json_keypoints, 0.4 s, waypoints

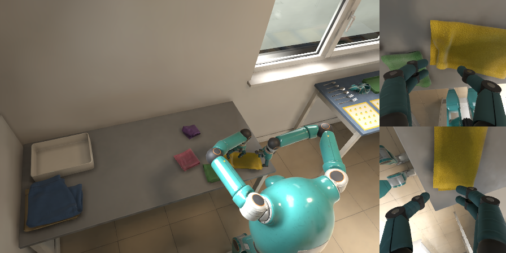R 395 -107 99, 13 -5 -99, 96 -23 14, 51, tips 0 -35 145, 12 33 147, -12 33 147. L 480 62 99, 3 10 -99, -24 -97 -10, 57, tips 0 38 145, 12 -36 146, -12 -36 147. Base. Camera -354 760 1567, 60 -25 -76, -32 -95 7
{"right": {"points": [379.5, -101.6, 217.9, 361.2, -98.9, 94.2, 429.5, -115.5, 104.0], "thumb": [0.0, -34.6, 145.3], "index": [11.5, 33.4, 146.6], "middle": [-11.5, 33.4, 146.6]}, "left": {"points": [475.8, 50.5, 218.2, 470.4, 25.1, 94.9, 488.7, 99.1, 102.7], "thumb": [0.0, 37.6, 145.5], "index": [11.5, -36.0, 146.2], "middle": [-11.5, -36.4, 146.7]}, "base": [0.0, 0.0, 0.000]}

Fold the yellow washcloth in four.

{"right": {"points": [379.4, -107.1, 219.9, 359.8, -104.6, 96.3, 429.0, -118.6, 105.6], "thumb": [0.0, -34.4, 145.3], "index": [11.5, 33.5, 146.5], "middle": [-11.5, 33.6, 146.5]}, "left": {"points": [475.7, 50.9, 214.5, 471.3, 29.3, 91.7, 487.6, 95.7, 98.6], "thumb": [0.0, 33.1, 145.4], "index": [11.5, -31.5, 146.2], "middle": [-11.5, -31.9, 146.7]}, "base": [0.8, 0.0, 0.000]}
